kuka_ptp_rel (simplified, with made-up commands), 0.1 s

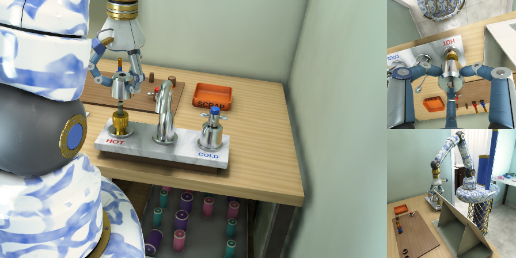R joints 13 17 16 118 -6 46 -38, 449 7 1008, 1 0 -100, 71 71 1, 40, tips 0 -29 133, 25 14 132, -23 12 132. Torso joints 582. Base. Camera -282 -191 1372, 85 4 -52, 11 -99 10

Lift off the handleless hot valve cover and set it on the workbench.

PTP_REL {A1 0.43, A2 2.25, A3 -0.06, A4 -3.42, A5 -0.81, A6 1.68, A7 -2.40}
GRIP(25.1)
